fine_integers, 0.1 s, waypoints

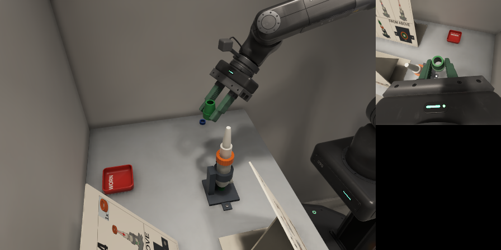R 557 -101 228, 66 21 -72, 30 -96 0, 33. Camera 752 417 652, -20 -74 -65, -97 26 0
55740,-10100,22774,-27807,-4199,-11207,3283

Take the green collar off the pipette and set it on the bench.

56692,-14163,12813,-28203,-3230,-11422,0
